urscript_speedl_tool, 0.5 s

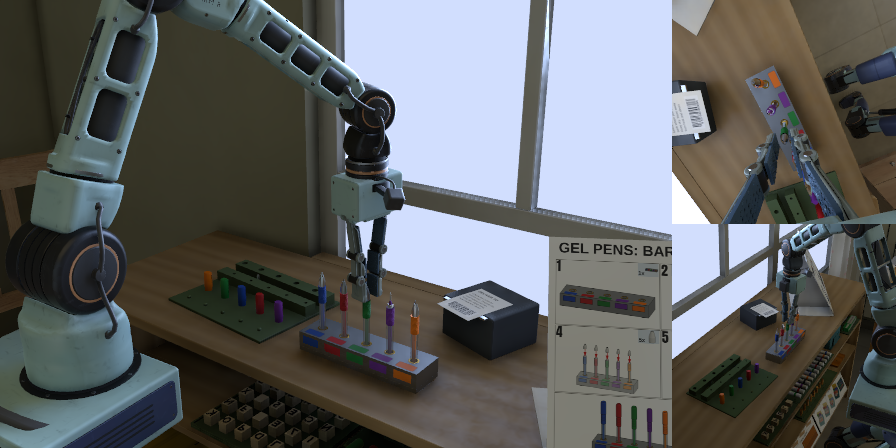R 43 504 1103, 0 100 1, -75 1 -66, 19. Camera 644, 0 34 94, 100 1 0

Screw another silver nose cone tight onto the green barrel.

speedl(in_tool([0.000, 0.001, 0.001, 0.00, 0.00, -2.17]), a=5)
rq_move(219)
